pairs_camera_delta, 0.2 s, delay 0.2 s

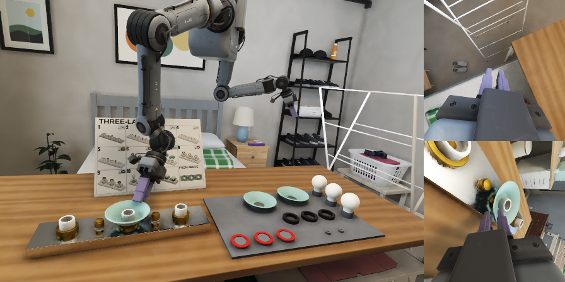R -218 177 725, -22 84 -50, -11 -53 -84, 16. L 492 -156 1422, 42 87 24, -29 38 -88, 14. Base. Camera 446, 8 -96 -26

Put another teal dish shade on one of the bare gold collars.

R: position x=+27 y=-25 z=+8 rotation rx=+0.3 ry=-3.6 rz=-0.9 | base forward=+0 left=+0 turn_left=+0.0
